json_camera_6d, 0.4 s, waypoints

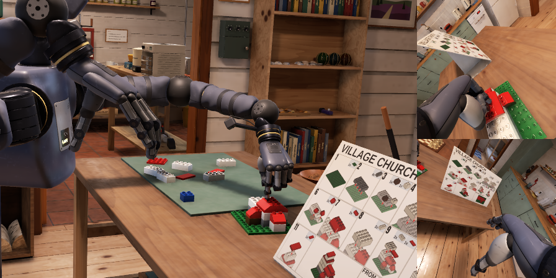R -144 11 870, -5 98 19, 100 6 -1, 96, tips 15 -12 123, 21 106 124, 4 106 125, -13 107 122, -28 104 102. L 151 142 1461, -5 98 19, -24 -20 95, 0, tips 21 -44 80, 17 -50 125, 6 -44 75, -10 -40 66, -22 -38 60. Base. Camera 1295, 5 -98 -19
{"right": {"position": [-0.144, 0.011, 0.870], "rotation": [0.024, -0.192, 0.981, 0.998, 0.059, -0.013], "gripper": 0.096, "thumb": [0.015, -0.012, 0.123], "index": [0.021, 0.106, 0.124], "middle": [0.004, 0.106, 0.125], "ring": [-0.013, 0.107, 0.122], "little": [-0.028, 0.104, 0.102]}, "left": {"position": [0.151, 0.142, 1.461], "rotation": [-0.970, -0.004, -0.244, -0.238, -0.200, 0.950], "gripper": 0.000, "thumb": [0.021, -0.044, 0.080], "index": [0.017, -0.050, 0.125], "middle": [0.006, -0.044, 0.075], "ring": [-0.010, -0.040, 0.066], "little": [-0.022, -0.038, 0.060]}, "base": [0.000, 0.000, 0.000]}

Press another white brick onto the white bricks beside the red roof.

{"right": {"position": [-0.144, 0.011, 0.870], "rotation": [0.023, -0.192, 0.981, 0.998, 0.058, -0.013], "gripper": 0.096, "thumb": [0.015, -0.012, 0.123], "index": [0.021, 0.106, 0.124], "middle": [0.004, 0.106, 0.125], "ring": [-0.013, 0.107, 0.122], "little": [-0.028, 0.104, 0.102]}, "left": {"position": [0.152, 0.140, 1.461], "rotation": [-0.970, -0.005, -0.244, -0.238, -0.200, 0.950], "gripper": 0.000, "thumb": [0.021, -0.045, 0.080], "index": [0.017, -0.049, 0.125], "middle": [0.006, -0.044, 0.074], "ring": [-0.010, -0.040, 0.066], "little": [-0.022, -0.038, 0.060]}, "base": [0.000, 0.000, 0.000]}
